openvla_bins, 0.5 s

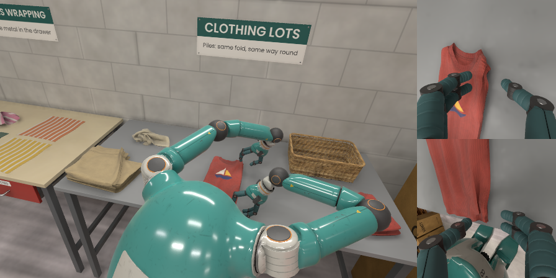R 129 289 1024, -56 64 53, 79 61 10, 48, tips 0 -33 146, 12 32 147, -12 32 147. L 207 118 1309, -47 58 66, 86 47 20, 48, tips 0 33 146, 12 -32 147, -12 -32 147. Base. Camera 828, 4 -85 -52

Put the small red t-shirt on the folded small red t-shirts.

141 95 114 100 178 125 112 128 128 128 128 128 128 128 128 128 123 104 98 120 122 67 113 128 128 128 128 128 128 128 128 128 128 128 128
